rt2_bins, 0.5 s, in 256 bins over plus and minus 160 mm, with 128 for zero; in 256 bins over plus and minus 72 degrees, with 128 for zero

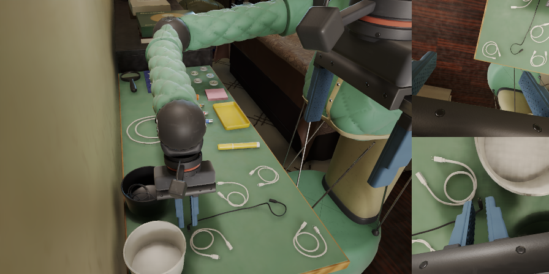R 686 327 36, 1 21 -98, 100 -7 0, 16. L 530 479 323, 0 0 -100, 0 -100 0, 110. Camera 751 686 514, -22 -78 -59, -97 26 1

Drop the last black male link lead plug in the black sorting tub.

0 127 128 122 128 128 127 218 128 128 128 128 128 128 0
